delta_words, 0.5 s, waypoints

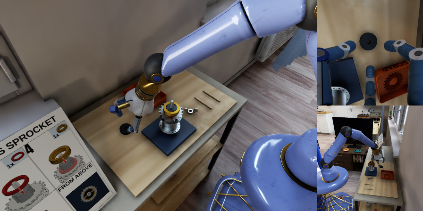R -82 558 431, -36 93 9, -11 -14 98, 57, tips 0 -36 146, 31 18 146, -32 19 147. Camera 635, 2 75 66, 100 -2 0

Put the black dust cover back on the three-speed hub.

R left 18 down 50 away 4 tipnear 6 tipright 20 close 1t500500500i499500500m501499500
